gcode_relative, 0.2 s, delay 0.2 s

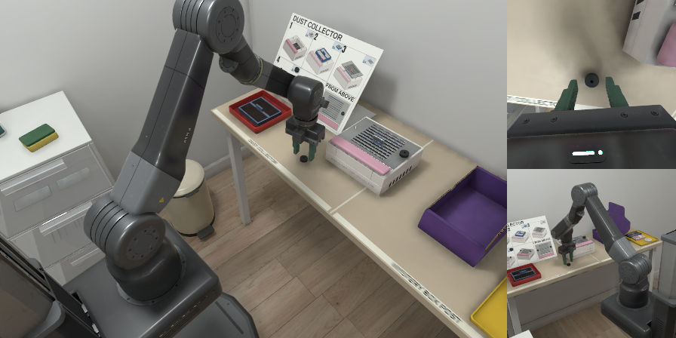R 624 15 33, 0 0 -100, 14 -99 0, 45. Camera 25 -478 765, 43 55 -72, 73 -68 -7

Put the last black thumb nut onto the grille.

G91 G1 X0.2 Y-0.7 Z-4.4
